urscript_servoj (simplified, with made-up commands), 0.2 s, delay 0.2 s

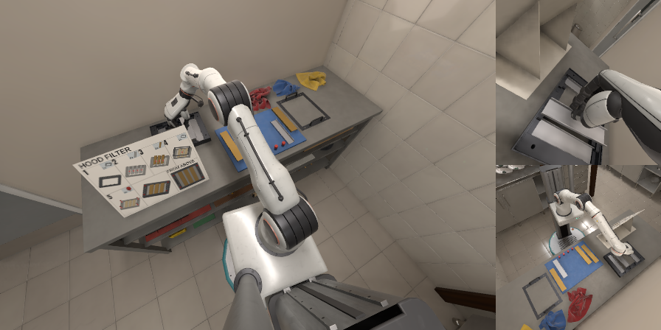R joints -12 58 57 -117 -78 98, 728 281 938, 5 0 -100, -14 99 -1, 0, tips 21 58 176, 33 75 178, 9 75 177, -14 60 80, -31 60 72. Torso joints 591. Base. Camera 6 137 1640, 47 -15 -87, -31 -95 0
servoj([-0.2144, 1.0100, 0.9862, -2.0507, -1.3650, 1.7140])
rq_move(255)
set_thumb([0.021, 0.058, 0.176])
set_index([0.033, 0.075, 0.178])
set_middle([0.009, 0.075, 0.177])
set_ring([-0.014, 0.060, 0.080])
set_little([-0.031, 0.060, 0.072])
set_torso([0.591])
set_base([0.000, 0.000, 0.0000])

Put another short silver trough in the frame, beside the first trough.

servoj([-0.2446, 1.0963, 0.8871, -2.0446, -1.3405, 1.7288])
rq_move(254)
set_thumb([0.024, 0.083, 0.166])
set_index([0.030, 0.061, 0.173])
set_middle([0.008, 0.065, 0.171])
set_ring([-0.014, 0.060, 0.079])
